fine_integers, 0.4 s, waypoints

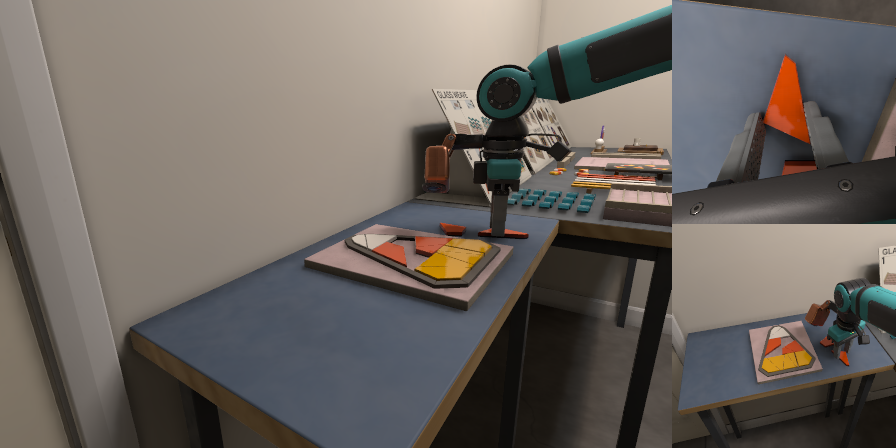R 578 208 18, 0 0 -100, -57 82 0, 36. Camera 229 828 229, 77 -57 -29, -61 -79 -4
57839,20777,1812,9366,-29986,21,3583

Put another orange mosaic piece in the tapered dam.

57814,20857,2678,9364,-29992,16,4
